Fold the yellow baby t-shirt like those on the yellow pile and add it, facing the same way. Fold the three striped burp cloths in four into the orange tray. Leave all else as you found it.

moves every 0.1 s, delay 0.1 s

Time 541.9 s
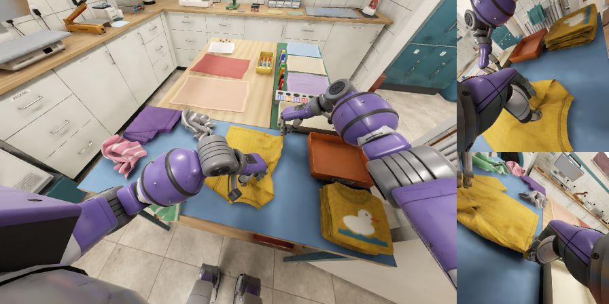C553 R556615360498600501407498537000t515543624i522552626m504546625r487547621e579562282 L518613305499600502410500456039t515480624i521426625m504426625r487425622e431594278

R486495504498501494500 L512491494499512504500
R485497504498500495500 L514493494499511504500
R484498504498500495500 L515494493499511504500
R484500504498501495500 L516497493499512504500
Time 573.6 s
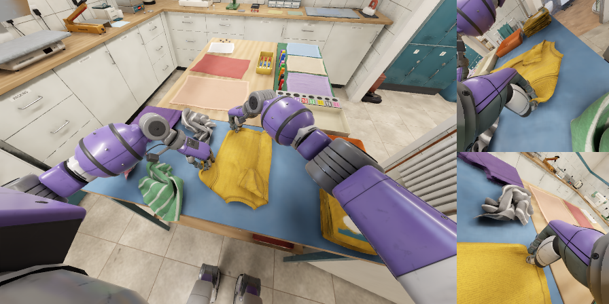C553 R507623372500600500438500579001t515538625i521554626m504555625r487551622e554566287 L475623322500600500400500496000t516456620i521442624m504442624r487441622e399577273

Rt500507499i500494499m500495500
Ri500493499m500495500 Lt500494498
Rt500501499m500495499 Lt501493497i500507498m500502499r500502500
Rt501509497i499493498m500497499 Lm500503499
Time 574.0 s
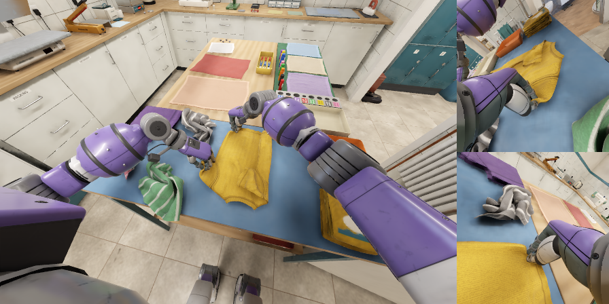C553 R507622372500600501438499579000t515539625i522552626m504551626r487547622e555566287 L476623322500600500400500497000t516456621i520442624m504444624r487444622e400577273

Rt502517494i499491496m501496497
Rt502523492i498489496m501495497
hold
Lt501492498r500501500
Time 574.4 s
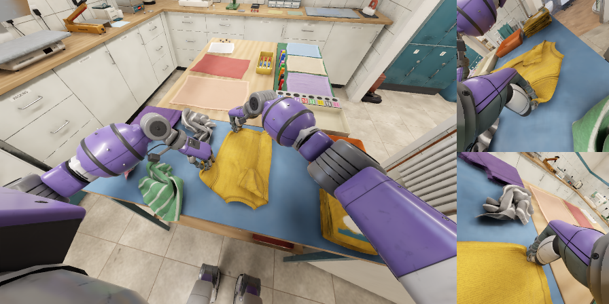C553 R507623371500600500438500579000t515541625i521548625m504551625r487547622e555566287 L476623322500600500400500497000t516456621i521442624m504445624r487445622e400577273

hold
Ri500490496
R501503499 L500499500t501492497i500508498m500503500
R501501499500498500500 L502492499500501501500r500501500
R501498499501496501500 L505484499500503502500t500491496i499509497m501503499
